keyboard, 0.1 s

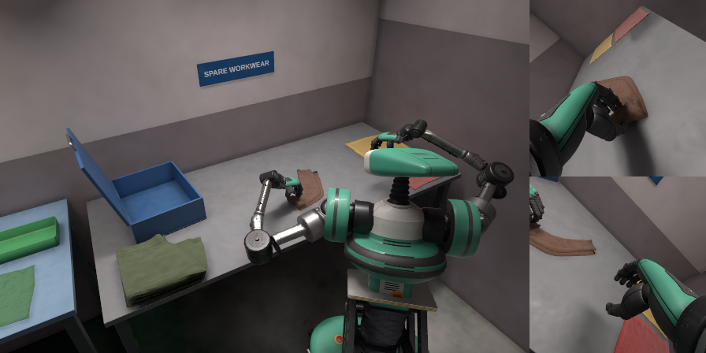R 490 801 1375, -14 98 16, -65 -21 73, 48, tips 15 15 125, 21 79 126, 4 78 126, -13 79 121, -27 81 109. L 97 958 1276, 12 98 15, -74 19 -64, 30, tips 15 -25 124, 21 -70 125, 4 -71 125, -12 -72 122, -28 -74 109. Base. Camera 1003, -2 55 84, 100 4 0

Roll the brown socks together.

R> x1 L> f5 z4
